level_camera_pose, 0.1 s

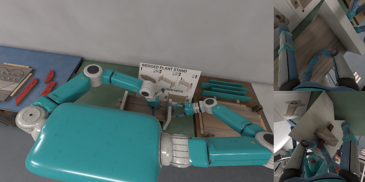R 251 732 361, -82 56 13, -17 -3 -98, 5, tips 0 -10 122, 75 0 122, 0 9 123, -76 0 122. L 145 743 384, 37 93 -6, 91 -37 -16, 5, tips 0 12 123, 91 0 113, 0 -6 120, -96 0 108. Base. Camera 878, 2 82 57, 100 -2 0
R563683340418556513483497402005t500500500i500500500m500500500r500500500 L536686346537593494591463484005t500500500i500500500m500500500r500500500 B500500500

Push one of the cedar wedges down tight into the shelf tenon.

R563682340418556513483497402000t500523483m500468473 L536688346537593494591463484024i504500496m500481508
